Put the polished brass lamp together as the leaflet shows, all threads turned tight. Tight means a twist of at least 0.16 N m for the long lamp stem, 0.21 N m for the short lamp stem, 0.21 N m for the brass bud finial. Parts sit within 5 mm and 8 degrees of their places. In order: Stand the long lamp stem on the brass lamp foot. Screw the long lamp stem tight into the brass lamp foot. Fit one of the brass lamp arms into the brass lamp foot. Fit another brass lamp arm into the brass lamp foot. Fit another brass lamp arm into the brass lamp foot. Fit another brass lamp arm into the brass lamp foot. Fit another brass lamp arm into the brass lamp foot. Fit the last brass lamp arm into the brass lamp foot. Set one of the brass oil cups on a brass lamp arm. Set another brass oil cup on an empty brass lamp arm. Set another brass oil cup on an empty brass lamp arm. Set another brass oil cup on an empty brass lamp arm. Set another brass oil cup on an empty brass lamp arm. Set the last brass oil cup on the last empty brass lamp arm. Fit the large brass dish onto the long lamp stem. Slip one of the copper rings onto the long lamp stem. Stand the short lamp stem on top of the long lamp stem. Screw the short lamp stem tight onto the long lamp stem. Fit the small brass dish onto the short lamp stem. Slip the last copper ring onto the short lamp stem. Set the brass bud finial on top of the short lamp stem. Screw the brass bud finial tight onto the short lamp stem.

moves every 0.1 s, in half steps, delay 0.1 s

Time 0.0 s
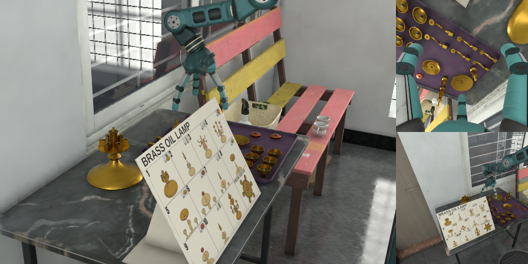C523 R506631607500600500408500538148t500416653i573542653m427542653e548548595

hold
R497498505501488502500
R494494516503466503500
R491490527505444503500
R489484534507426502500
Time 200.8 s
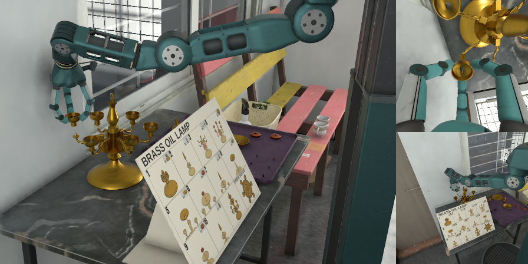C523 R419633575505600500539499408036t500474652i523513652m478513652e489582561

R502520502i493493497m507492497
R500516500i493493497m507492497
R500512500i493493497m508492496
R500510500i493493497m508492496
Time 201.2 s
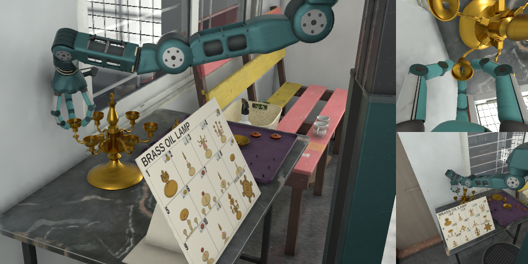C523 R420637575506600500539498408036t500474652i523513652m477513652e489583561

R502510500i493493497m508492496
R502506500i493493497m507492496
Ri493493497m507492496
Ri493493497m507492496
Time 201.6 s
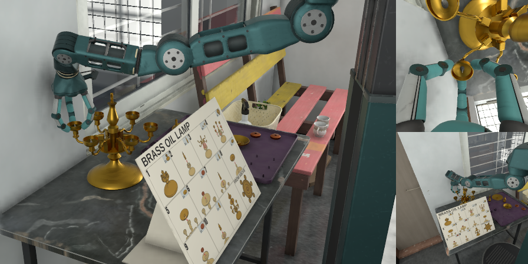C523 R420639575506600500539498408036t500474652i523513652m478513652e490584561

Ri493493497m507492497
Ri493493497m507492497
R500502500i493493497m507492497
R500506500i493493497m507492496
R500508500i493493497m507492496
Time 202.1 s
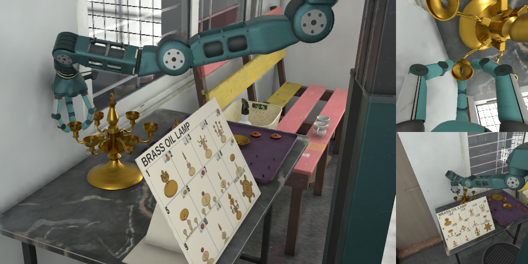C523 R420640575506600500539498408036t500474652i523513652m477513652e490584561

R502508500i493493497m507492496
Ri493493497m507492497
Ri493493497m507492497
Ri493493497m507492497
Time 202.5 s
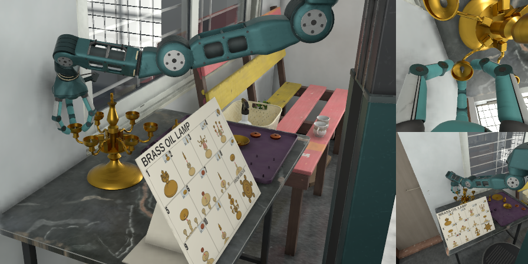C523 R420641575505600500539498408036t500474652i523513652m477513652e490585561

Ri494493497m507492496
Rt500506498i495495498m506494498
Rt500502499i498498499m502498499
R500500500500502500500t500499500i501500500m499500500
Rt500499500i501501500m499501500
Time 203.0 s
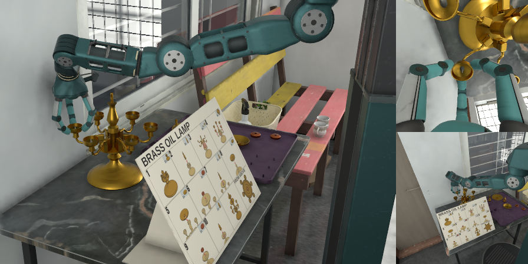C523 R420641575505600500539498408037t500473652i523513652m477513652e490585561

Rt500498500i502501500m498501500
R500500500500502500500t500498500i502501500m498501500
Rt500495500i504502500m496502500
Ri504502500m496502500
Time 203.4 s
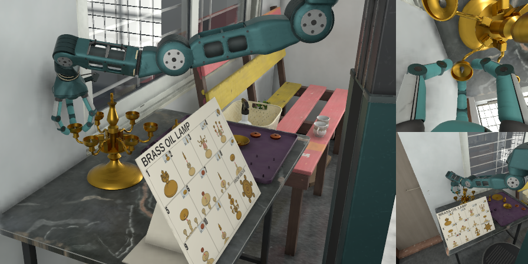C523 R420641575506600500537498407042t500471652i525515652m475514652e490584561

hold
R500500500500502500500m498501500
Rt500499500
hold
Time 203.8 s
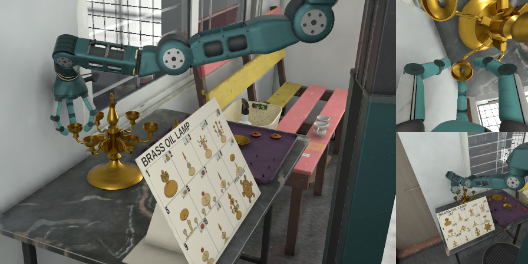C523 R420641575505600500536498407050t500467652i529517652m471517652e490584561

R500500500
hold
R500498500
R500494500
R500484500e502488500
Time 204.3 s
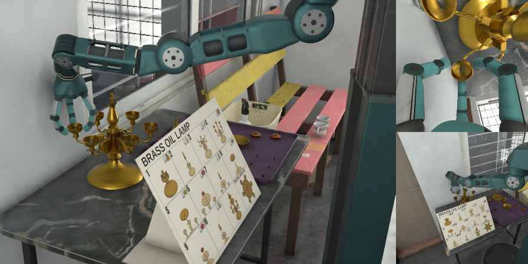C523 R420641575505600500536498407051t500466652i529517652m471517652e489583561

R500470500e502474500
R500458500e502466500
R502456500e500466500
R500460500e502466500
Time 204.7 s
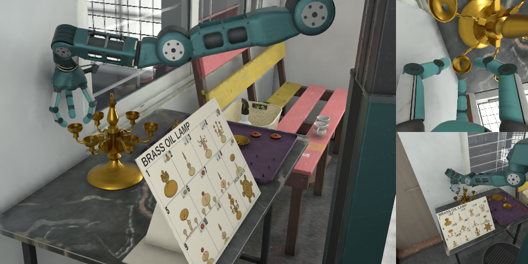C523 R420633575505600500536498407051t500466652i529517652m471517652e489579561

R500470500e502468500
R500470500e502468500
R500468500e502466500
R500466500e502466500
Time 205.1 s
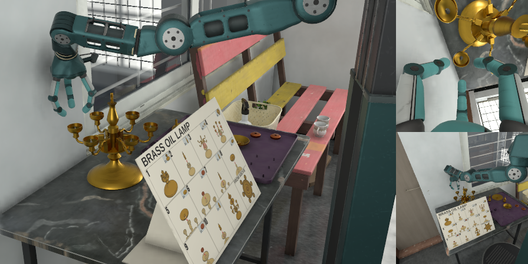C523 R420626575505600500536498407051t500466652i529517652m471517652e489571561

R502466500e502468500
R500464500e502464500
R500464500e500464500
R500464500e500466500
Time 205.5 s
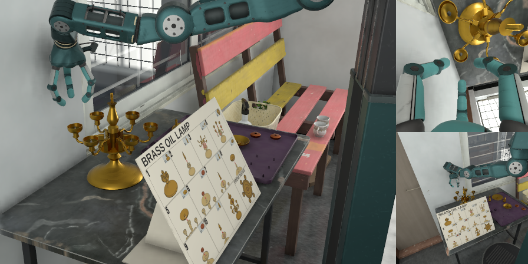C523 R420618575505600500536498407051t500466652i529517652m471517652e489564561

R500466500e502468500
R500470500e502468500
R500470500e502468500
R500466500e500466500
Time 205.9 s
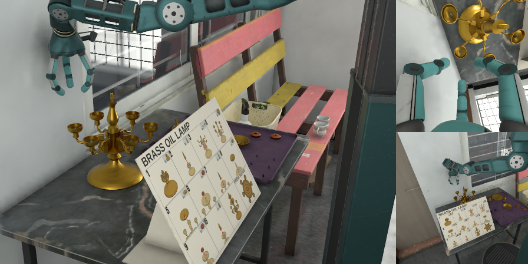C523 R420611575505600500536498407051t500466652i529517652m471517652e489557561

R500468500e500468500
R500470500e502470500
R500470500e502470500
R500470500e502468500
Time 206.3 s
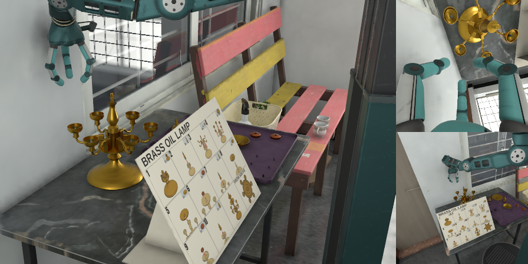C523 R420604575505600500536498407051t500466652i529517652m471517652e489550561

R500470500e502466500
R500474500e502466500
R500484500e502476500
Re502488500
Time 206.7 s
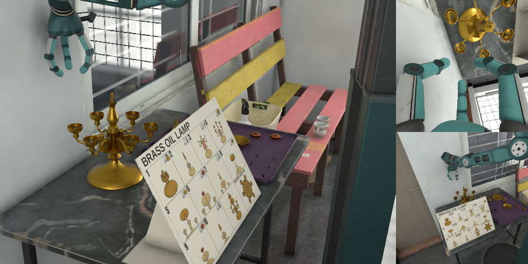C523 R420598575505600500536498407051t500466652i529517652m471517652e489543561

hold
hold
hold
hold
R504504506500502500500t500494500i506504500m494503500
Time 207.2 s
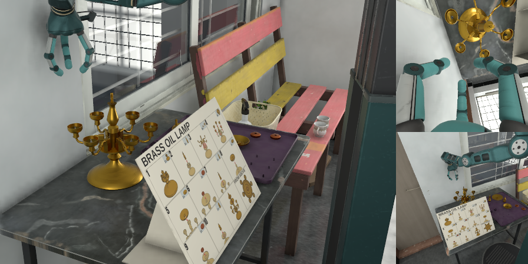C523 R420599575505600500536498407051t500466652i529517652m471517652e489541561

R510508512500504500500t500488500i511506500m489506500
R513514521500508498500t500484500i515509500m485508500
R517518527500510498500t500482500i516509500m484509500
R521522531500512498500t500482500i516509500m484509500
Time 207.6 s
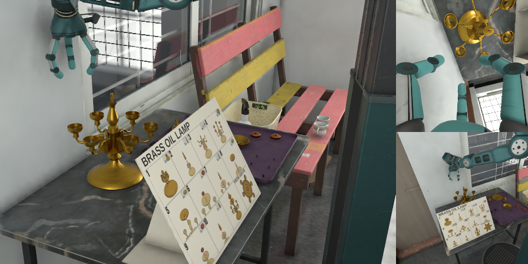C523 R422601578506600500532498405078t500452652i541524652m459524652e490544562

R525526535500512500500t500482500i516509500m484509500
R529528539500514500500t500483500i516509500m484509500
R531530541502516498500t500484500i514508500m486508500
R531530541502514498500
